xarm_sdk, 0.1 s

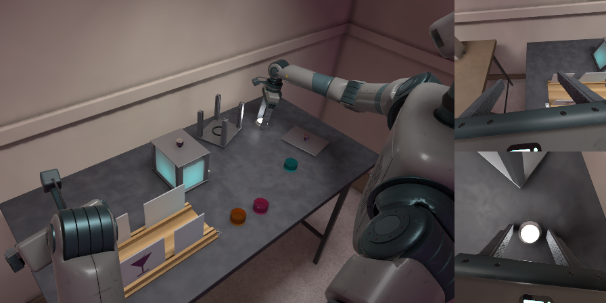R 580 -658 21, 12 7 -99, 50 -87 0, 80. L 646 373 346, 69 -24 -69, -29 -96 4, 128. Camera 204 622 908, 30 -72 -63, -90 -44 8
right.set_servo_cartesian([580.1, -658.5, 20.5, 179.9, -7.9, 30.0])
right.set_gripper_position(534)
left.set_servo_cartesian([646.1, 373.4, 345.8, 176.9, -46.6, -14.8])
left.set_gripper_position(850)

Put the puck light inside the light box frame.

right.set_servo_cartesian([579.8, -658.9, 20.3, 179.9, -7.9, 30.1])
right.set_gripper_position(268)
left.set_servo_cartesian([646.1, 373.4, 345.8, 176.9, -46.5, -14.8])
